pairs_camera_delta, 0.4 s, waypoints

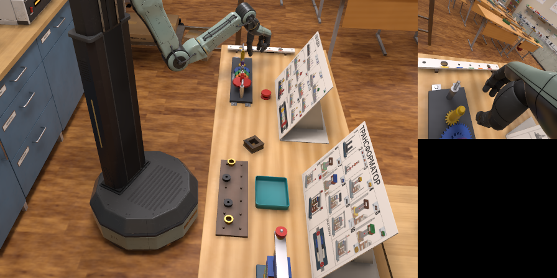R 221 -419 1914, -4 73 68, 73 -44 52, 48, tips 19 23 148, 31 90 150, 8 90 149, -14 48 79. Base. Camera 1053, 2 -75 -66

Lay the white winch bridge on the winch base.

position x=+31 y=-52 z=+88 rotation rx=+0.1 ry=-18.1 rz=-17.5 grip=+1 thumb thumb_x=+0 thumb_y=+0 thumb_z=+0 index index_x=+0 index_y=+0 index_z=+0 middle middle_x=+0 middle_y=+0 middle_z=+0 ring ring_x=+0 ring_y=+0 ring_z=-1 | base forward=+0 left=+0 turn_left=+0.0
